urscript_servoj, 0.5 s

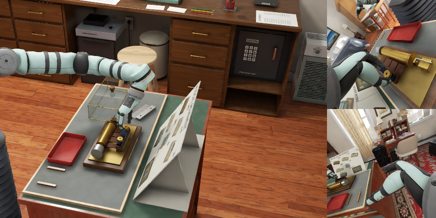R joints 14 55 2 136 -119 61 -125, 412 -135 1013, -5 91 -41, 99 1 -11, 81, tips 13 -10 103, 18 89 104, 3 90 105. L joints 44 72 -18 68 149 -119 -45, 490 464 912, 0 0 -100, -5 100 0, 32, tips 13 -17 105, 18 -62 105, 3 -62 105. Torso joints 209. Base. Camera 1328 -485 1894, -46 67 -58, 80 59 4
servoj([0.2504, 0.9527, 0.0330, 2.3744, -2.0826, 1.0626, -2.1775]) # right
rq_move(0) # right
set_thumb([0.013, -0.010, 0.103]) # right
set_index([0.018, 0.089, 0.104]) # right
set_middle([0.003, 0.090, 0.105]) # right
servoj([0.7695, 1.2488, -0.3215, 1.1794, 2.5938, -2.0757, -0.7833]) # left
rq_move(153) # left
set_thumb([0.013, -0.017, 0.105]) # left
set_index([0.018, -0.062, 0.105]) # left
set_middle([0.003, -0.062, 0.105]) # left
set_torso([0.209])
set_base([0.000, 0.000, 0.0000])

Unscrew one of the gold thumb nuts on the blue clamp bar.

servoj([0.7495, 1.2315, -0.3144, 1.1737, 2.5654, -2.0561, -0.8102]) # left
rq_move(152) # left
set_thumb([0.013, -0.016, 0.104]) # left
set_base([0.000, 0.000, 0.0007])
